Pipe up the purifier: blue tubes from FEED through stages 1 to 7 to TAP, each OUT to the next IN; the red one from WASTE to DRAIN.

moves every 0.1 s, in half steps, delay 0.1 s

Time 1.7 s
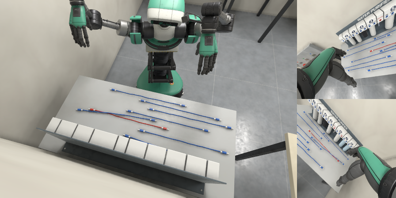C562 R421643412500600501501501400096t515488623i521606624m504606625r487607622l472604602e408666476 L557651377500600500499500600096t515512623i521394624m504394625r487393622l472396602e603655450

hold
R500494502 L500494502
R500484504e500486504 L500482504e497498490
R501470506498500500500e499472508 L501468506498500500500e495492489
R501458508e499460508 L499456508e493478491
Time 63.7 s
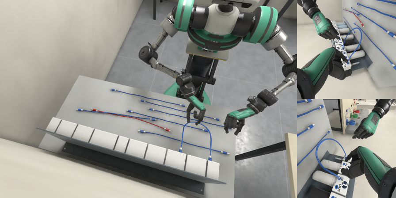C562 R549699321473561426594500465014t515526625i515568625m506544574r490540566l478539559e492692429 L599698307487561422599500484015t515474624i515433625m506457574r490460566l479461559e694681387

R410512534511522495500 L474514519512478497500
R419516540510524497500 L486516524508474498500
R430520549506528500500 L504522532506472498500
R443524557504532501500 L519528541504468499500
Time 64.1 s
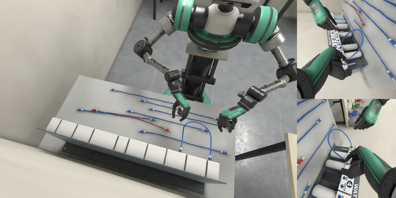C562 R531702328464567435587501451014t515526625i515568625m506544574r490540566l478539559e485690440 L595701311501567426600499500015t515474624i515433625m506457574r490460566l479461559e690686386

R453532566502536501500 L533532547501466498500
R461534572499536502500 L542536551499462498500
R466538575499538502500 L549538553498460499500
R470540574499538502500 L551538553495460497500
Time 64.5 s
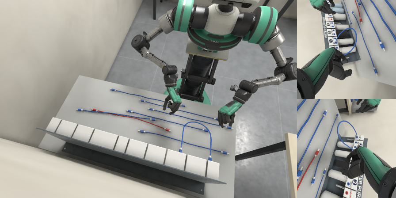C562 R521708342449567446573501432014t515526625i515568625m506544574r490540566l478539559e481691453 L603708321519567429597499525015t515474624i515433625m506457574r490460566l479461559e693690393

R472540565499540504500 L548538547495460497500
R474542557499540504500 L543540538497460497500
R474544544499540504500 L536542528499460496500
R478544533499540504500 L530544519498462494500
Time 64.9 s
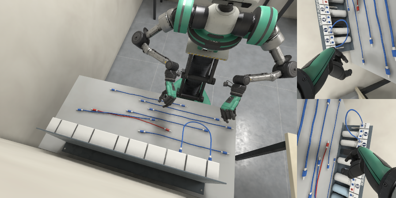C562 R514716356435565462552502414014t515526625i515568625m506544574r490540566l478539559e483695461 L613716330539565435586499550015t515474624i515433625m506457574r490460566l479461559e694695399

R480546520502540506500 L521546511498462494500
R482546511502538506500 L518546504498460494500
R482546503501538504500 L514546498499460496500
R482546501501538504500 L511544495499462496500
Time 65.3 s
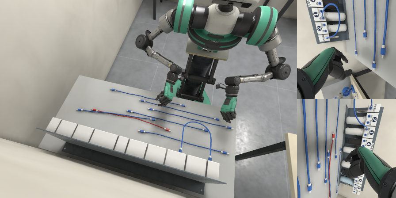C562 R510725361425563481527503404014t515526625i515568625m506544574r490540566l478539559e490703459 L618725332557563448569497572015t515474624i515433625m506457574r490460566l479461559e686703400

R483546498501538504500 L511544493498462494500
R485546498502538506500 L511544493497462495500
R485542498501536504500 L509542494497464497500
R487538499501532504500 L509536496499468496500
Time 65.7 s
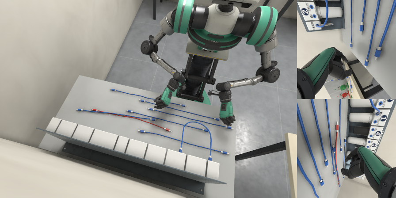C562 R506735361420561503500504400014t515526625i515568625m506544574r490540566l478539559e499710454 L621734332571561464548497588015t515474624i515433625m506457574r490460566l479461559e676709401

R488530501499526504500 L509530496499474496500
R490524501499520502500 L507524496499480498500
R494518500501514502500 L505516497499486498500
R496512499501510502500 L504510499499490498500
